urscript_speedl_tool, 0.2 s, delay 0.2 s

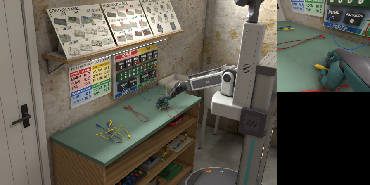R 199 1023 2227, -20 87 -46, -90 2 43, 0, tips 17 37 104, 22 57 104, 7 33 70, -8 28 63, -17 31 56. Base. Camera 1027, 1 37 93, 100 -2 0

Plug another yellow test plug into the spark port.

speedl(in_tool([0.000, 0.000, 0.000, 0.00, 0.00, 0.00]), a=5)
rq_move(255)
set_thumb([0.000, 0.000, 0.000])
set_index([0.000, 0.000, 0.000])
set_middle([0.000, 0.000, 0.000])
set_ring([0.000, 0.000, 0.000])
set_little([0.000, 0.000, 0.000])
set_base([0.000, 0.000, 0.00])
